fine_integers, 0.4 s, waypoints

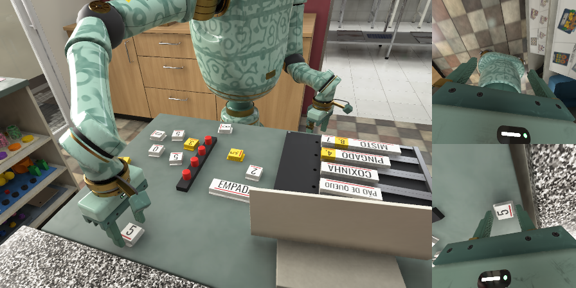R 320 -705 886, 0 0 -100, 32 -95 0, 50. L 345 44 734, 0 0 -100, 0 -100 0, 110. Base. Camera 683 -794 1312, -60 55 -58, 71 70 -6
31951,-70471,88628,30994,5052,53,4971,34527,4388,73353,-31410,6,18,11000,0,0,0

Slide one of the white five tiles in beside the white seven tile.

31968,-70477,88595,31000,5074,33,0,34529,4413,73349,-31413,6,11,11000,21,1,-1
